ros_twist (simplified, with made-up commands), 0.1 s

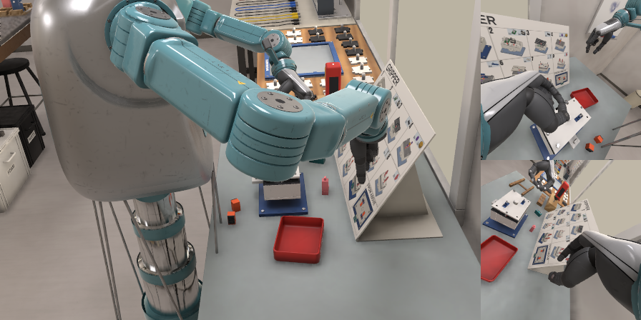R 411 -248 1018, 0 0 -100, 57 82 0, 17, tips 15 24 124, 15 69 125, 7 44 74. L 351 67 997, -60 -56 -57, -78 58 24, 0, tips 17 -38 106, 19 -51 108, 7 -44 68. Base. Camera 8 -1080 1599, 16 85 -51, 97 -24 -9

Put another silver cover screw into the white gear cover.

right_twist: {linear: {x: 0.000, y: 0.000, z: 0.000}, angular: {x: 0.00, y: 0.00, z: 0.00}}
right_gripper: {position: 0.018}
right_thumb: {thumb_x: 0.000, thumb_y: 0.000, thumb_z: 0.000}
right_index: {index_x: 0.000, index_y: 0.000, index_z: 0.000}
right_middle: {middle_x: 0.000, middle_y: 0.000, middle_z: 0.000}
left_twist: {linear: {x: -0.006, y: -0.007, z: 0.011}, angular: {x: -0.15, y: 0.10, z: -0.10}}
left_gripper: {position: 0.000}
left_thumb: {thumb_x: 0.000, thumb_y: 0.000, thumb_z: 0.000}
left_index: {index_x: 0.000, index_y: 0.000, index_z: 0.000}
left_middle: {middle_x: 0.000, middle_y: 0.000, middle_z: 0.000}
cmd_vel: {linear: {x: 0.000, y: 0.000}, angular: {z: 0.00}}
